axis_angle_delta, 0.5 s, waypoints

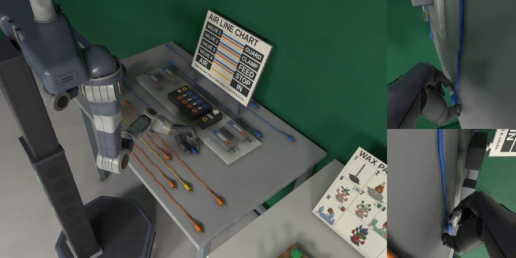R 414 -231 860, 0 -82 -57, 100 0 0, 16, tips 14 25 124, 15 68 125, 6 44 74, -10 40 66, -21 39 59. L 413 464 861, 1 82 -57, -100 1 0, 16, tips 15 -25 124, 15 -68 125, 6 -43 74, -10 -40 66, -21 -39 60. Base. Camera -221 -1030 1980, 45 56 -70, 79 -61 1

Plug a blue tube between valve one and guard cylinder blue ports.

right position: 0.0 0.0 -0.2; rotation: 0.55 0.83 0.11 0.3; gripper: 0.0; thumb: 0.5 4.3 -1.8; index: 0.8 -4.2 -1.9; middle: 0.0 0.0 -0.3; ring: 0.0 0.0 -0.3; little: 0.1 0.0 -0.3
left position: 0.1 0.0 0.0; rotation: -0.92 0.39 -0.10 0.5; gripper: 0.1; thumb: 0.2 -2.6 -0.7; index: 0.3 2.4 -0.7; middle: 0.0 0.0 -0.3; ring: 0.0 0.0 -0.3; little: 0.1 0.0 -0.3
base: 0.0 0.0 0.0
